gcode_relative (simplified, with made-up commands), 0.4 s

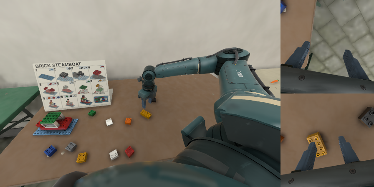R 409 -311 834, 1 1 -100, 21 -98 0, 48. L 343 317 896, 0 0 -100, -89 45 -1, 72. Base. Head -34 40. Camera 99 -49 1257, 63 -43 -64, -56 -83 0

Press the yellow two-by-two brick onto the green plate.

M100 (base) -6.7 -13.8 -4.3
